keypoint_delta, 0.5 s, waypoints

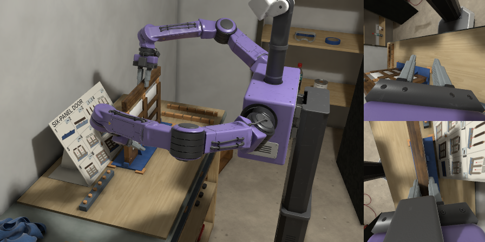R -146 752 1648, -10 94 -32, -96 0 29, 22. L -115 802 1261, 56 70 45, -32 68 -66, 40. Base. Camera 1924, 1 49 87, 100 -3 0

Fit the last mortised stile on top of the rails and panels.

R500513500479500506521500493 L500500500501500500501500500 B500500500
